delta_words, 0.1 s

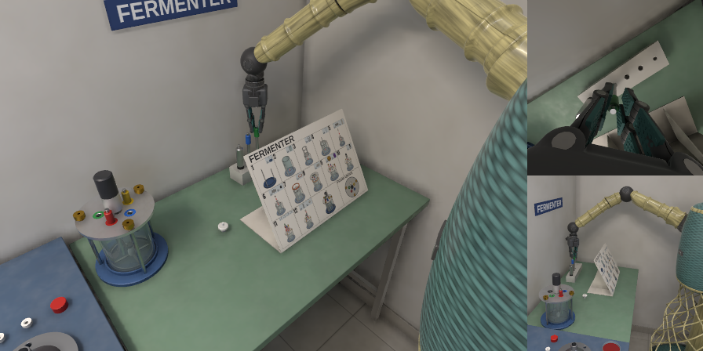R -38 601 1117, 0 100 0, 100 0 -10, 17. Base. Camera 784, -1 59 80, 100 2 0

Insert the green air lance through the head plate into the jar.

R up 5 tipaway 0 close 17 B500500500
